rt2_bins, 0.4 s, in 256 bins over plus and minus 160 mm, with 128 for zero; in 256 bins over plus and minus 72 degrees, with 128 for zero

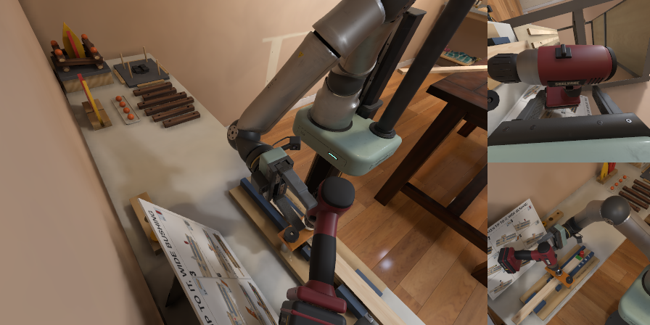R 514 269 218, 14 99 -6, 12 5 99, 84. Base. Camera 767 381 588, -46 -52 -71, -80 60 8

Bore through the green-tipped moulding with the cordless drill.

0 126 142 127 127 135 151 54 128 128 128
